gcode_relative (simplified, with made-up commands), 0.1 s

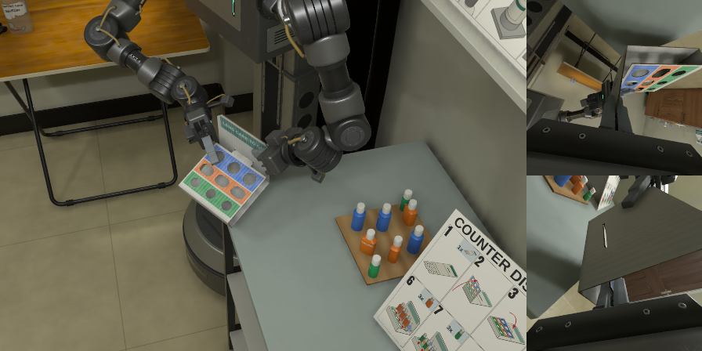R 368 327 980, 27 93 -25, 34 15 93, 2. L 306 419 1045, 10 -81 -58, 97 21 -12, 1. Base. Camera 898 1197 1964, -43 -55 -71, -80 60 2

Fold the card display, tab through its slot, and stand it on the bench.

T1 G91 G1 X-0.7 Y-0.3 Z-0.6 A0.2 B-0.5 C0.0 S0.0
T2 G91 G1 X0.0 Y0.0 Z0.0 A0.0 B0.0 C0.0 S0.0
